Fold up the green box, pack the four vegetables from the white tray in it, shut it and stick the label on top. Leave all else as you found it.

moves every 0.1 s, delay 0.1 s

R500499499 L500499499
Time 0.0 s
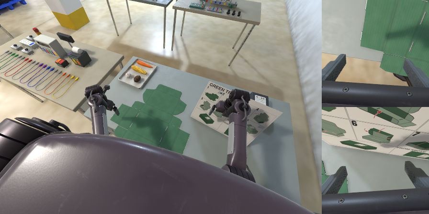C560 R593671332500600500595500469110e565620246 L417678343500600500595500469110e449624258

B498503499
B493510498
B487519496
B480528495
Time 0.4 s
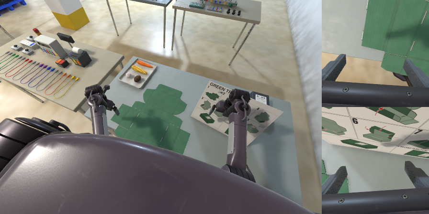C560 R593672332499600500595500469110e564620245 L416677343500600500595500469110e448624257

B474537493
B469543492
B466548491
B465551490
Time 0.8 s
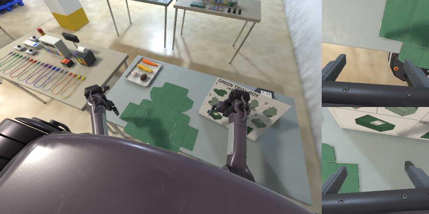C560 R593671332500600500595500469110e568620246 L416677343500600500595500469110e452624258

B464553489
B464552490
R501500499 B465549490
B469545491
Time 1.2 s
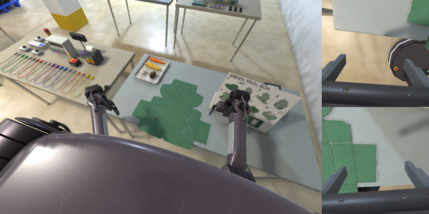C560 R594671332500600500595500469110e569620247 L417678343500600500595500469110e452624259

B472540492
B477533494
B482525495
B489516497
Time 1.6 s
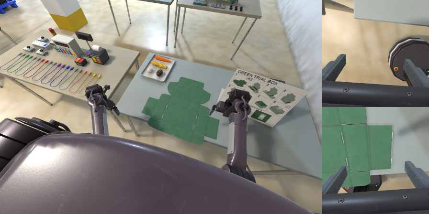C560 R595671332500600500595500469110e569620247 L418678343500600500595500469110e452625259

hold
hold
hold
hold
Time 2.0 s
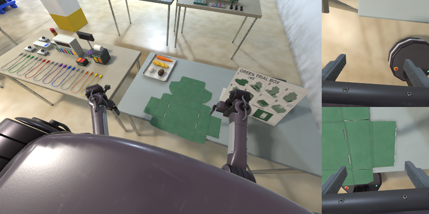C560 R594672332500600500595500469110e566620246 L418678343500600500595500469110e449625258

hold
hold
hold
hold
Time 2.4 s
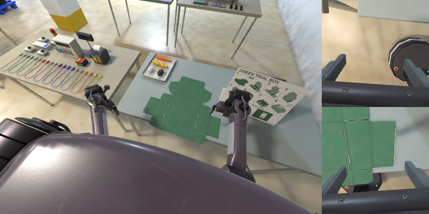C560 R594671332500600500595500469110e565620246 L417678343500600500595500469110e449625258

hold
hold
hold
hold
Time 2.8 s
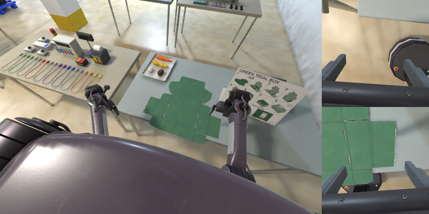C560 R593671332500600500595500469110e565620246 L417678343500600500595500469110e449624258

hold
Le494500503
hold
Le493499504
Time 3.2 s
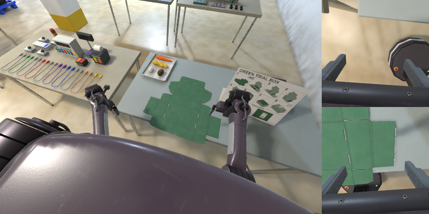C560 R594671332500600500595500469110e565620246 L417677343500600500595500469110e448624258

hold
R500499499500500500475 L501499499500500500460e493499506
R498498499500499496500 L504498501499500503460e486499505
R495496501499498491500 L509496504498500507460
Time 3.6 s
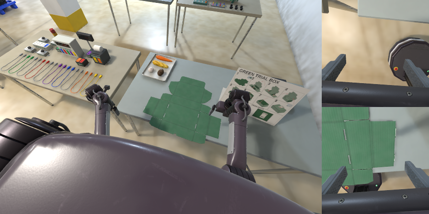C560 R593671332500600500595500469110e565620246 L417678343500600500595500469110e446624259

R490493503498497484500 L518494508496501514500
R486489505498496477500 L527492511496501519460
R484491505500495474500 L527494508498501520460
R483493504503494475500 L516497504500501512460
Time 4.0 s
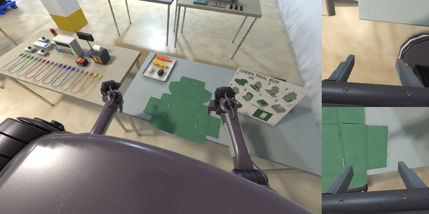C560 R588668334529596498592471474085e575619244 L426675347476597495592521467071e430622263

R485494502504494479500 L505499500500500503460
R492497500502496489500 L501498498500500499460
L501498498500500500466
L501499499
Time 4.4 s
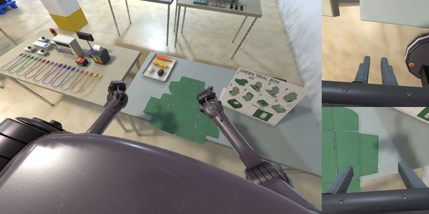C560 R584666335552585505584450478085e587613247 L428675348470595494590527466020e424619266

R499499499
hold
Le500499507
Le499498511
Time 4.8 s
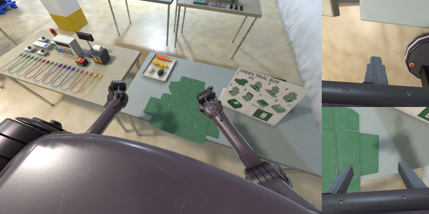C560 R583666335551586505584451479085e586613248 L429675348469595494590527467000e424619267

Le498497512
Le499497512
Le499496513
R499500501502499498500 L503499501502501501500
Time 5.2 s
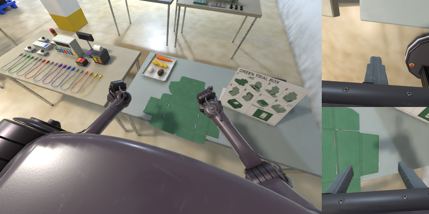C560 R583666335551586505584451479085e586613248 L429675348470595494590527467000e423618271

R495499504506496495500 L508498506504503504500
R491498509511492491500 L515498511508504509500
R486497513515489488500 L521497518512506514500
R482497516518486487500 L525496521515508516500e497487534
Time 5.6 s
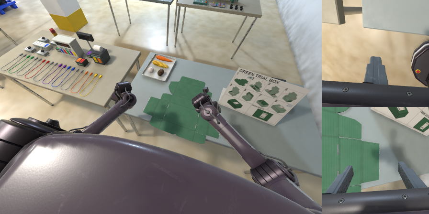C560 R580666339559579519581445479085e590610249 L433675352460592504585539465000e421616274

R481498516518482490500 L524496521516508515500e499487533
R480499515518480493500 L522497519516509513500e499487527
R477499515517475496500e517462528 L522497515518510511500e500487524
R472499517516466500500e516458526 L522496513521512509500e501486524
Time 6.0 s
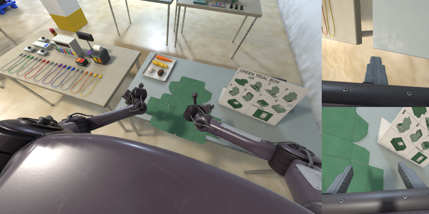C560 R571665346558559556578439485085e599598259 L443673362443576532569565468000e419610287

R469500518513459504500 L523496512522515506500e503488521
R467500516507454507500 L525496510522518503500e504494512
R467501512498453508500 L527495508523523500500e498498500
R468502505489454508500e520477491 L531495504522531496500e483497490
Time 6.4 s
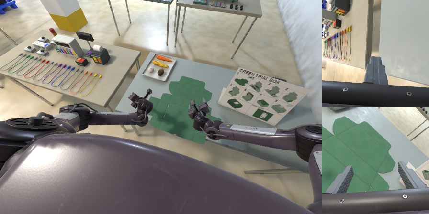C560 R557665355507551586579444526085e607580268 L453672368450554568557579478000e419604297

R471504497480459505500e512475500 L532496499519537492500e470490488
R475505489471466500500e496468518 L530496495514540489500e463479492
R480505485464474494500e479466534 L527497491508540487500e463471496
R486505479460483485500e460468545 L524499488498540484500e462462500
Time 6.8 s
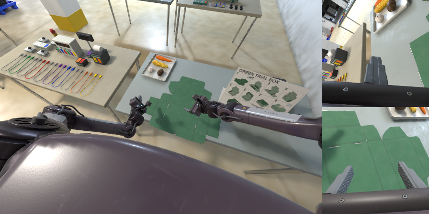C560 R547666355465571561555463575085e610568270 L464669369494537593553580472000e408599294

R492504476462490479500e444475548 L522500486487538482500e464455503
R495501480473496480500 L518500484475531481500
R497499485484499485500 L516498482465525483500
R500499490492499492500 L513492481459516488500
